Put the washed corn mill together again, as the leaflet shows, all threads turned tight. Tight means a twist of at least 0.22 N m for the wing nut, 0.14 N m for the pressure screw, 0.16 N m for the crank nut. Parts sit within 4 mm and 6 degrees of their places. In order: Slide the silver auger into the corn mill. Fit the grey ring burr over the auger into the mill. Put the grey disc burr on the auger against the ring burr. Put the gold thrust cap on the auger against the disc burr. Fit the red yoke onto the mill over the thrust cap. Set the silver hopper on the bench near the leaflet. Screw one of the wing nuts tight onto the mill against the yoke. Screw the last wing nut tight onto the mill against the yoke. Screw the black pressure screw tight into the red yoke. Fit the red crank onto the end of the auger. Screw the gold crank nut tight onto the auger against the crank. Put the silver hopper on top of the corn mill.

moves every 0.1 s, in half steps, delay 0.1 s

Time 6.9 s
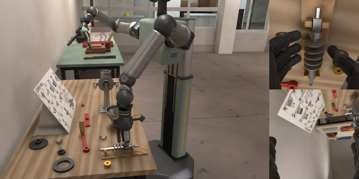C520 R402570670492566425599500489126t500425645i523574647m500574647r477574647e463549767 L491654491500600500522500402042t500531645i523471647m500471647r477471647e534522516

Lt500495500i500505500m500505500r500505500
Lt500495500i500505500m500505500r500505500
Lt500495500i500505500m500505500r500505500
Lt500495500i500505500m500505500r500505500
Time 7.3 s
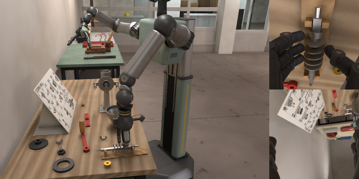C520 R402570670492566425599500489126t500425645i523574647m500574647r477574647e463549767 L491654491500600500522500402031t500526645i523477647m500477647r477477647e534522516

Lt500495500i500505500m500505500r500505500
Lt500495500i500505500m500505500r500505500
Lt500501500i500505500m500501500r500501500
Lt500501500i500505500
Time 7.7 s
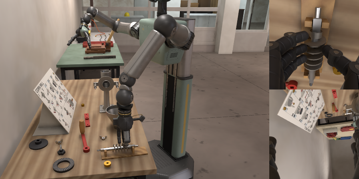C520 R402570670492566425599500489126t500425645i523574647m500574647r477574647e463549767 L491654491500600500522500402023t500522645i523483647m500481647r477481647e534522516

Li500505500
Li500505500
Li500505500
Li500505500
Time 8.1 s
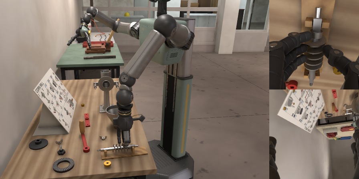C520 R402570670492566425599500489126t500425645i523574647m500574647r477574647e463549767 L491654491500600500522500402025t500523645i523488647m500481647r477481647e534522516

Li500505500
Lt500498500i500501500
Lt500493498i500502499m500504499r500504499
hold
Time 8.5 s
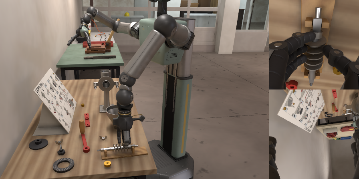C520 R402570670492566425599500489126t500425645i523574647m500574647r477574647e463549767 L491654491500600500522500402024t500522645i523493647m500481647r477481647e534522516

Lm500505499r500505499
hold
hold
Lt500497499m500503499r500503499
Lt500499500m500501500r500501500
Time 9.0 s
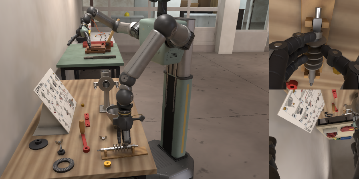C520 R402570670492566425599500489126t500425645i523574647m500574647r477574647e463549767 L491654491500600500522500402020t500520644i523494646m500483647r477483647e534522516

Lt500501500i500499500m500499500r500499500
hold
Lt500502500i500498500m500498500r500498500
Lt500502500i500498500m500498500r500498500
Lt500505500i500496500m500496500r500495500
Lt500509501i500490501m500493500r500493500
Lt500514501i500484501m500491500r500491500
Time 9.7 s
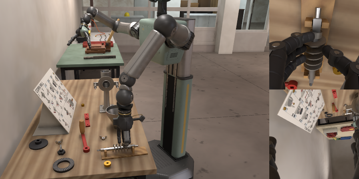C520 R402570670492566425599500489126t500425645i523574647m500574647r477574647e463549767 L491654491500600500522500402027t500523644i523491646m500479647r477479647e534522516

Lt500513501i500479501m500489500r500490500
Lt500511500i500481500m500490500r500490500
Lt500506500
Lt500502500
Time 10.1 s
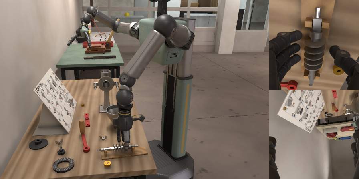C520 R402570670492566425599500489126t500425645i523574647m500574647r477574647e463549767 L491654491500600500522500402051t500537645i523470647m500468647r477468647e534522516

Lt500499500i500497500
hold
hold
L502492500
L502484500t500501500i500498500m500498500r500498500e509500495
